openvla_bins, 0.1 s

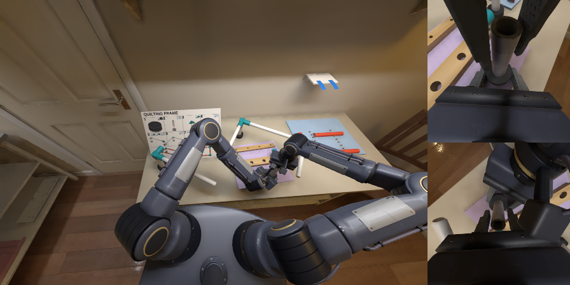R 321 138 735, 1 59 81, -92 -32 24, 38. L 319 181 791, 63 3 77, 56 68 -48, 54. Base. Camera 775, 0 -59 -81

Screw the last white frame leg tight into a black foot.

128 128 128 128 104 95 42 128 128 128 128 128 128 102 128 128 128
